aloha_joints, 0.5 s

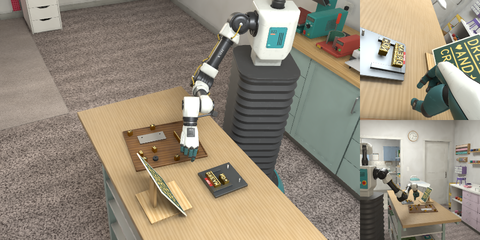R joints 19 31 89 29 -70 1, 531 -423 78, 1 -1 -100, 100 -2 1, 12, tips 15 28 124, 15 67 126, 6 43 74, -10 40 66, -21 39 60. Torso joints 433. Base. Camera 1729 -579 1204, -79 6 -61, 5 100 4
[0.325, 0.537, 1.556, 0.514, -1.228, 0.012, 0.13, 0.015, 0.028, 0.124, 0.015, 0.067, 0.126, 0.006, 0.043, 0.074, -0.010, 0.040, 0.066, -0.021, 0.039, 0.060, 0.433, 0.000, 0.000, 0.000]

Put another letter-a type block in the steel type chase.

[0.376, 0.812, 1.299, 1.210, -1.281, -0.803, 0.13, 0.015, 0.028, 0.124, 0.015, 0.067, 0.126, 0.006, 0.044, 0.073, -0.010, 0.040, 0.066, -0.021, 0.039, 0.059, 0.433, 0.000, 0.000, 0.000]
